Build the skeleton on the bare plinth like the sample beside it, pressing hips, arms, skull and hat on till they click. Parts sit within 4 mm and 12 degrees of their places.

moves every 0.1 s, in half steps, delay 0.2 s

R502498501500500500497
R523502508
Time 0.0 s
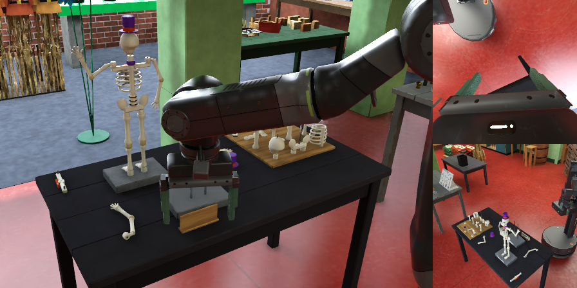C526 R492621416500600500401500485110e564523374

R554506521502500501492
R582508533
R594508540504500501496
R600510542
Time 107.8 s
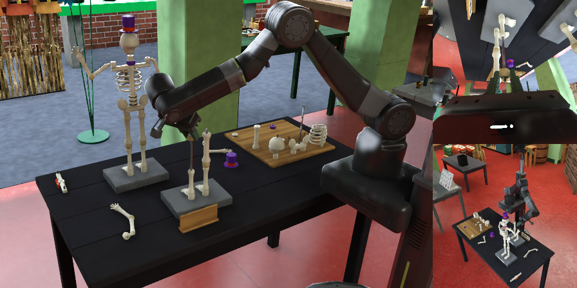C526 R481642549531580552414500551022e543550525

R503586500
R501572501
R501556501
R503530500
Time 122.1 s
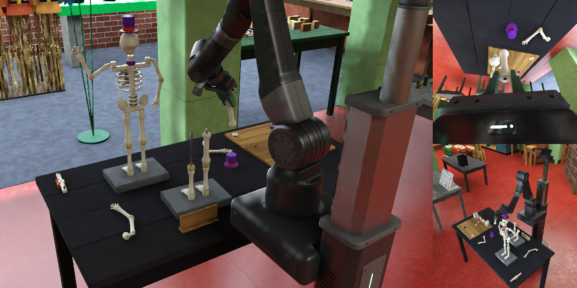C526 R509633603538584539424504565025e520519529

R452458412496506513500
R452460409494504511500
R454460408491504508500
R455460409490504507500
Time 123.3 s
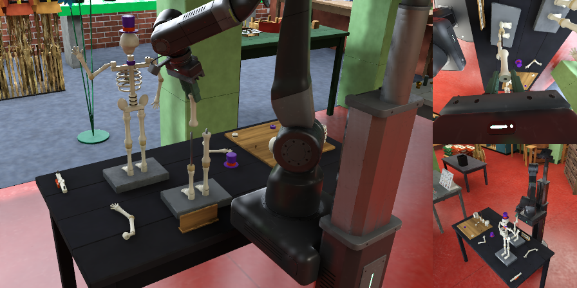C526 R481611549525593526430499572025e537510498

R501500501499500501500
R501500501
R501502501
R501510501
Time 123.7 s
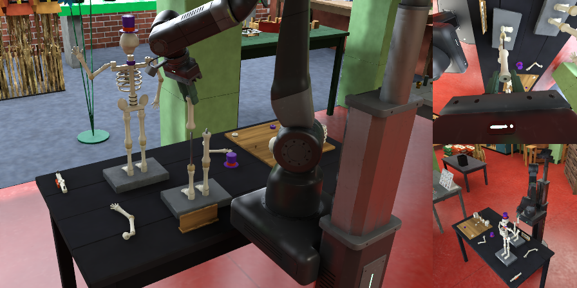C526 R480611548525594524431500572025e536510498

R504518504
R503520503
R503522500
R503528500
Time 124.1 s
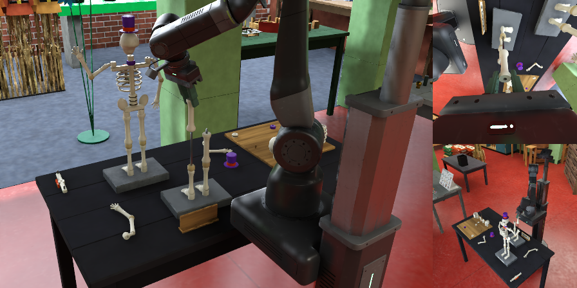C526 R480614548525594524431500572025e535510499

R503538500
R500558500499498501500
R500574500
R500580500500500500500
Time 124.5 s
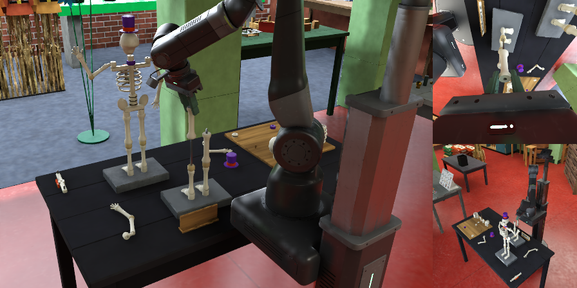C526 R481620548525594524431500572025e532510500

R501578499
R501566499
R500550500
R501526501
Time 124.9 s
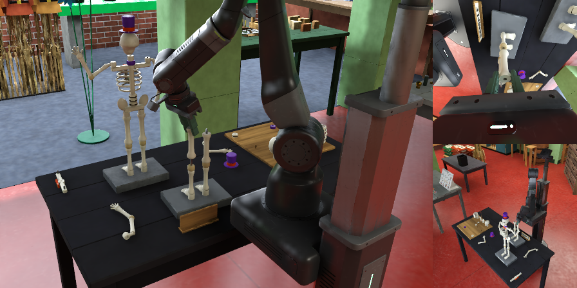C526 R481638548525594524430500572025e520514503

R500508500
hold
hold
R501498499500500500516
hold
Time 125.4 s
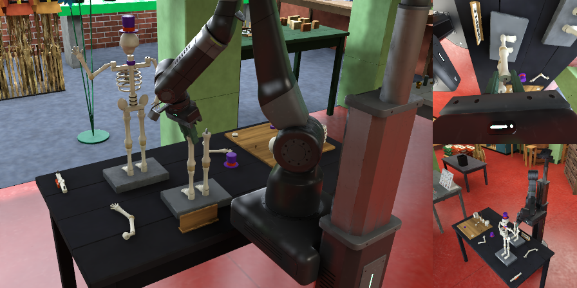C526 R481644548525594524430500572025e514516505

hold
hold
hold
hold
hold
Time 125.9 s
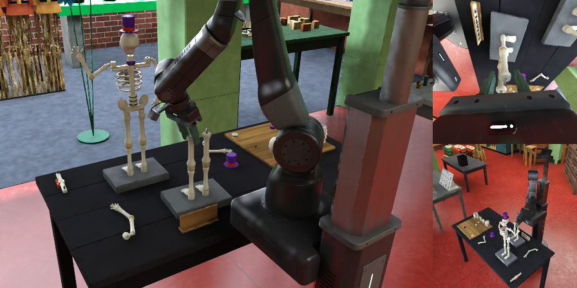C526 R480643548525594524430500572041e514516505

hold
R501500501
hold
R504500504
R504502504
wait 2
R503498500
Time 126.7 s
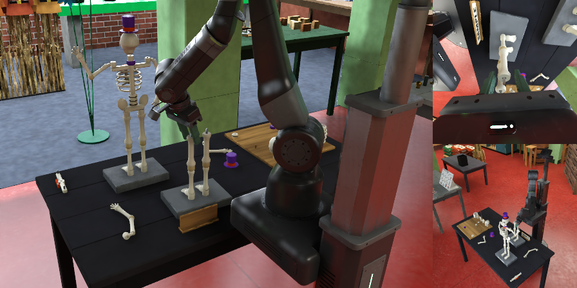C526 R481644549525594524430500572041e514516505

hold
R499486496
R490458490
R500442497497498500500
R528452523492492497500
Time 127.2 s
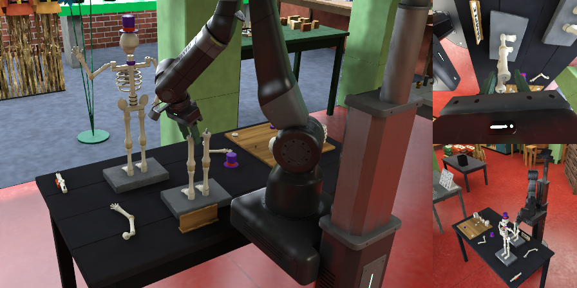C526 R481643548525594524430500572041e514516505

R556472548487488496500
R572486564484484496500
R579494568484482496500
R580498570484482496500
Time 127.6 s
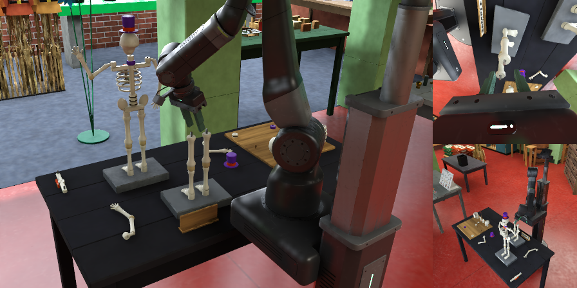C526 R485633552525595520427505568041e524513504

R582500571484484496500
R580500573484486496500
R576502574487488499500
R574504575490490501500
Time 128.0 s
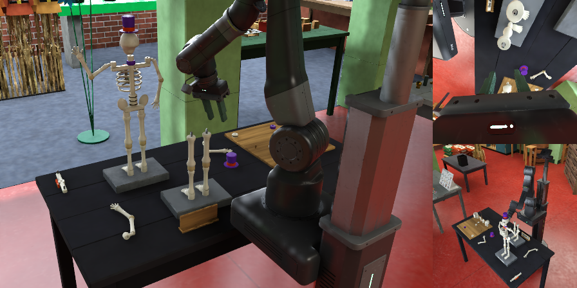C526 R502633567525596511419515557041e529512510

R572506578490492504497
R569510581491496506500
R563514584494500508494
R559518585500504511500
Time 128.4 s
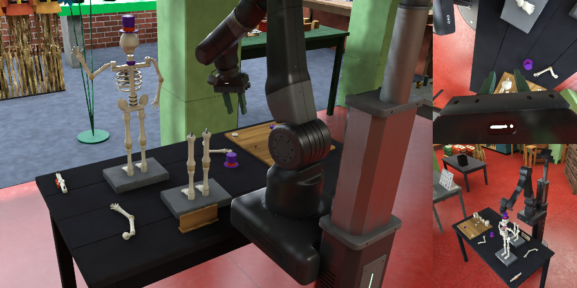C526 R518633584523597504415518549041e531514520

R556522585501510513500
R557524584501514513500
R562526582501516513496
R567526577501518513500
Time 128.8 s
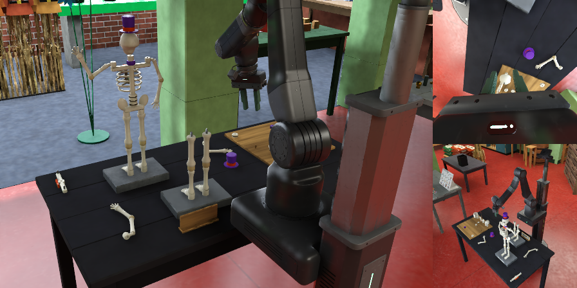C526 R531637602515599501415513551035e534518534

R573526571501518510500
R576524566501518507500
R577524564503520506500
R580524561501520504500
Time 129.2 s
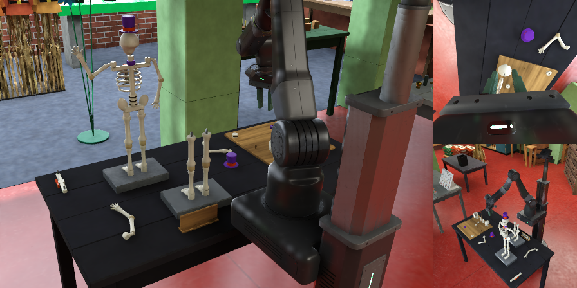C526 R545643619506600500421505562031e540524549

R583524559501520504500
R583526556501520504500
R583524553501520501500
R582522551501518501500
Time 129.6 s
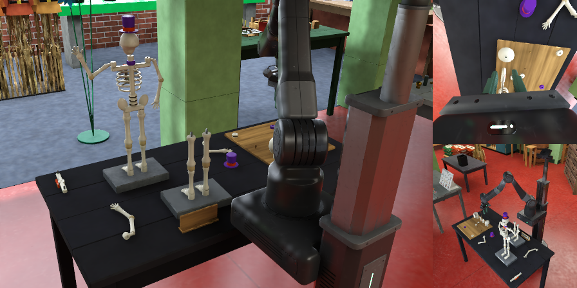C526 R562649633502600500431502572031e548532562

R570520546501516501500
R555516536501514501500
R534508523500510500500
R516502507500504500500
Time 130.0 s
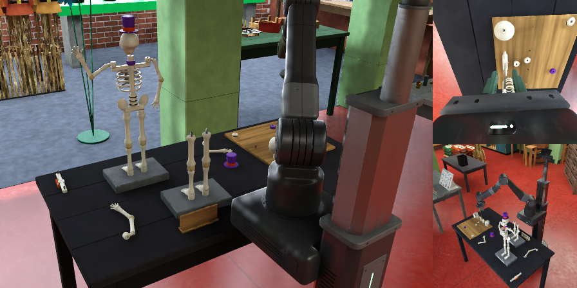C526 R579654644500600499442500581031e557542572

hold
R500498497
hold
R500508497
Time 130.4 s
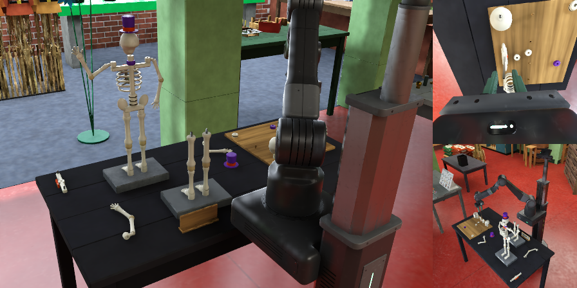C526 R584655648500600499445500584031e560545575

R499528496
R497544494501500499500
R496548496
R497542497
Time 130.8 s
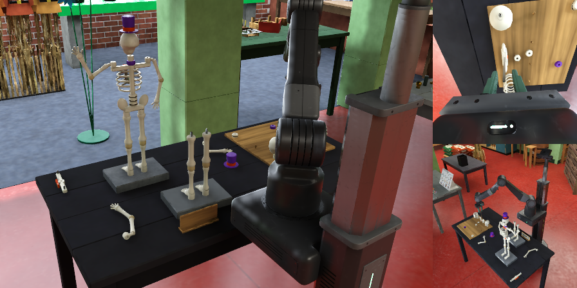C526 R584660647500600499445500584031e560546576

R500536497
R500526497
hold
hold
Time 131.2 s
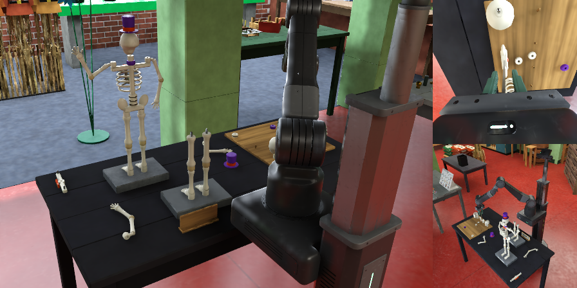C526 R584668647500600500445500584031e560550579

R499496496501500501469
R500498497
hold
hold
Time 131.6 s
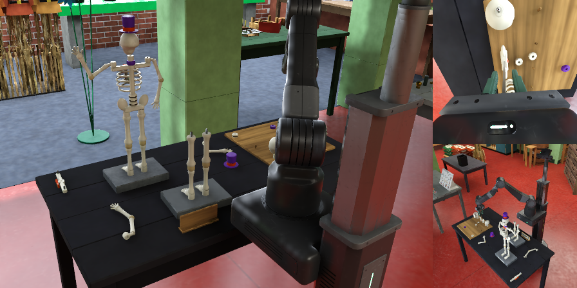C526 R583669647500600500445500584031e560551580

hold
hold
hold
hold
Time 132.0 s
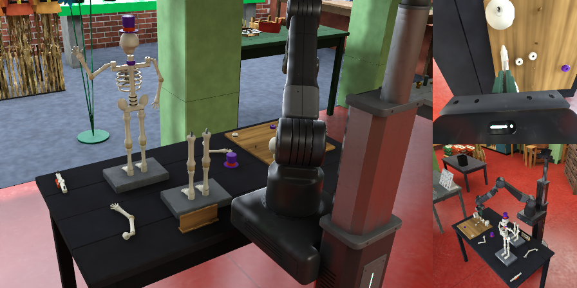C526 R584670647500600500445500584004e560551580

hold
hold
R497496494
hold
R497496494
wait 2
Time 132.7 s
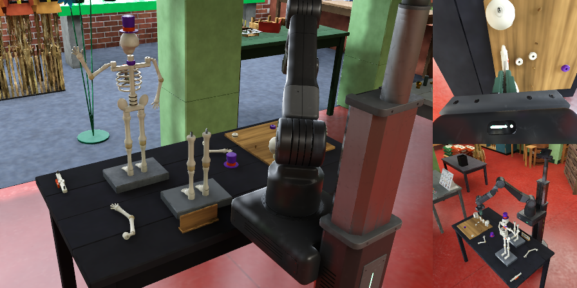C526 R584669647500600501445499584004e560551579

R497468497
R496440493
R492430474500496500500
R488440450499492499500
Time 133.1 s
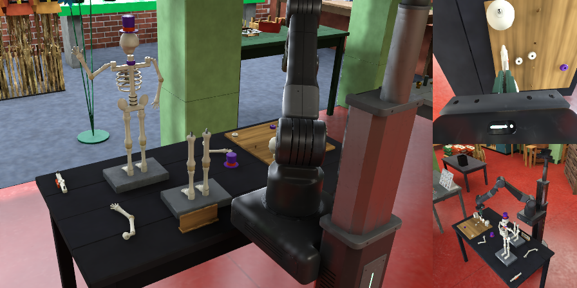C526 R583667647500600501445500584004e560549579

R475450423497488497500
R465456405497486497500
R457458399497486497500
R451458402496488499500
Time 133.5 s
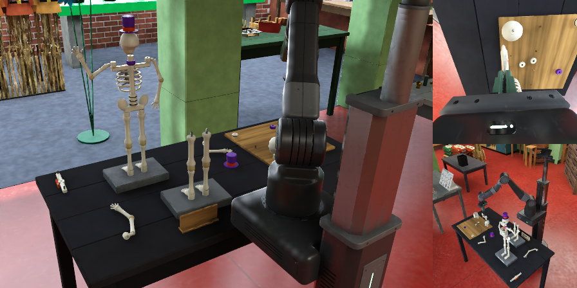C526 R580655638501600500441501581004e558538568

R444456409494492500500
R438456412496492501500
R436456412497492500500
R434456413497494500500
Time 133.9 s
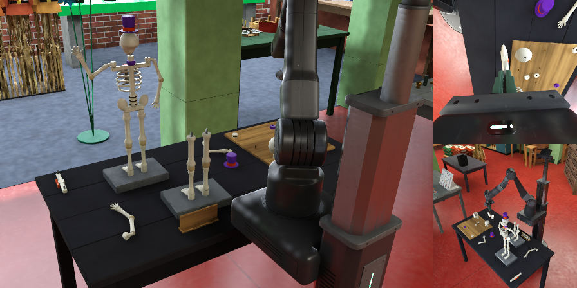C526 R568645615502600497434504575004e552525552

R433454415497496500500
R433456418497496500500
R433456418497494500500
R431456416497494503500
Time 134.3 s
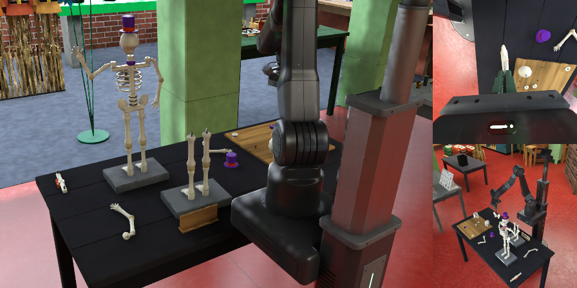C526 R554636597503600496430505571004e547516533

R431454416497494503500
R433454418496494501500
R431456419
R428456422497498500500
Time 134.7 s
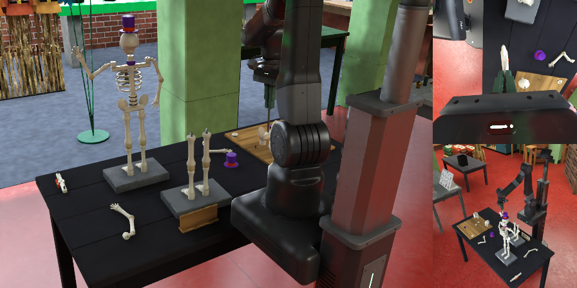C526 R540626579503600494427506568004e545510513

R426454425
R421452429499502501500
R416452437500508503500
R408452447501512501500
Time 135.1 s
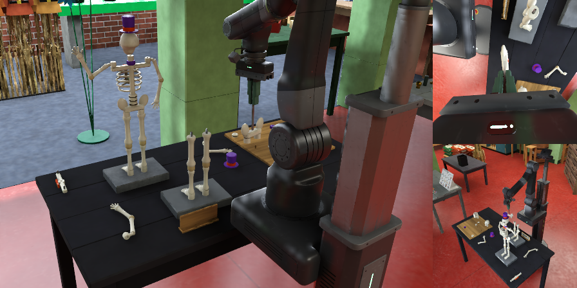C526 R525617562503600493426507567004e550509496

R403452461504518501500
R397452475506524503500
R397454487506530503500
R401460491506530503500
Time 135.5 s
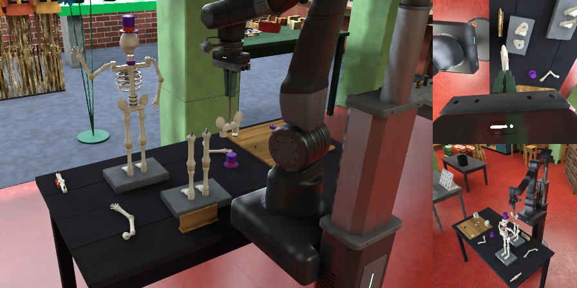C526 R506607552502600496433504574004e557509489

R419478495504524501500
R445498498504518501500
R472504500
hold
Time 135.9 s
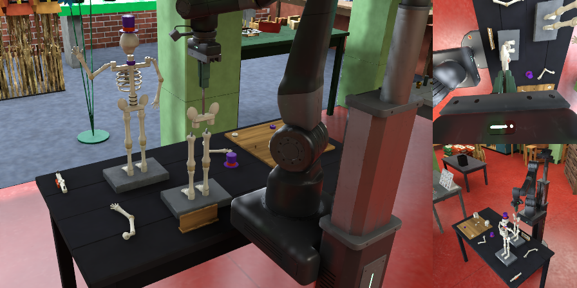C526 R487601550501600499448501586004e553509493

hold
hold
hold
hold
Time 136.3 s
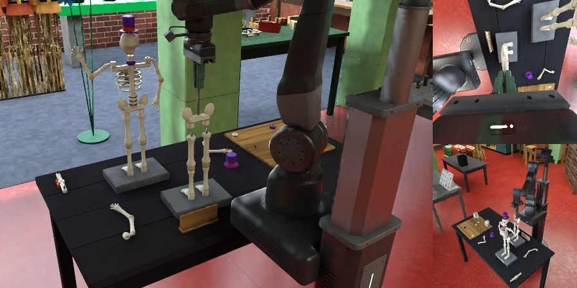C526 R485601550500600500450500587004e551509495

R503500503
hold
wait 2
R501510501
R501518501497502500500
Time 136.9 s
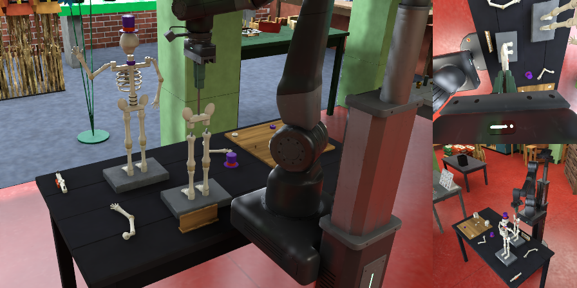C526 R485602550500600500450500587004e551509495

R501522501
R501520501500500500500
R500520500
R501518499
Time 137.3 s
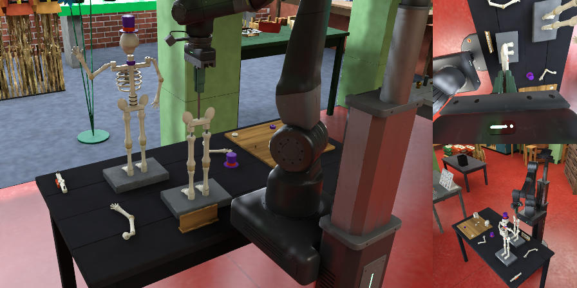C526 R486605551500600499451501587004e549509496

hold
R500502500
hold
hold
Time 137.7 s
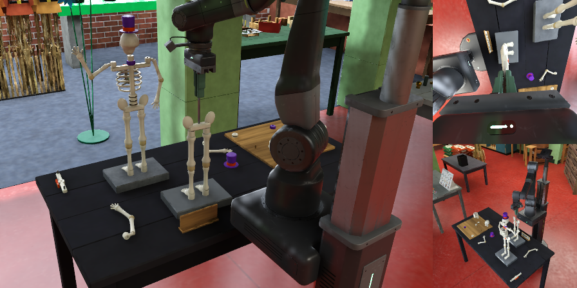C526 R486609551500600500451501587004e548509496

R500502500
R500504500
R500508500
R500510500
R500514500
R500518500
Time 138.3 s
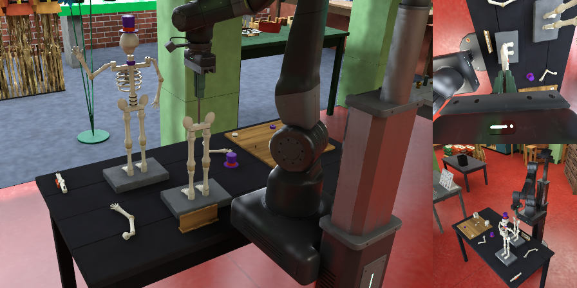C526 R486609551500600500451500587004e547509497

R500520500
R500522500499500499500
R497524500
R497526500
